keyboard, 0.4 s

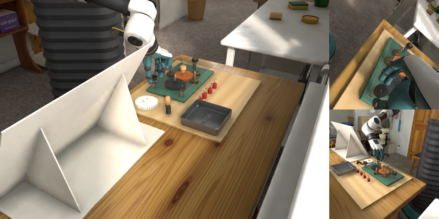R -30 489 930, 0 100 0, 50 0 86, 34, tips 16 21 124, 23 71 125, 6 71 125, -10 40 66, -21 39 60. Base. Camera 550, 0 56 83, 100 -1 0

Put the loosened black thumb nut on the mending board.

> a6 s1 x1 thumb -1 1 0
